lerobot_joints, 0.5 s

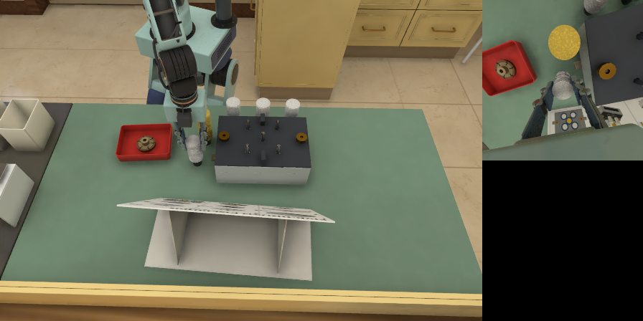R joints -21 25 17 120 -12 37 24, 366 238 98, 1 0 -100, -37 93 0, 39. Torso joints 349. Camera 838 583 858, -51 -22 -83, -39 92 0
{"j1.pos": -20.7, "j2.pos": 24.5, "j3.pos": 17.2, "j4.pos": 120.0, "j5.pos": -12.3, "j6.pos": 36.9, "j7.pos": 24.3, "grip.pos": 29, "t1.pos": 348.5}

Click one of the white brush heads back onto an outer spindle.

{"j1.pos": -18.4, "j2.pos": 14.7, "j3.pos": 20.1, "j4.pos": 115.5, "j5.pos": -6.9, "j6.pos": 50.7, "j7.pos": 20.3, "grip.pos": 20, "t1.pos": 348.5}
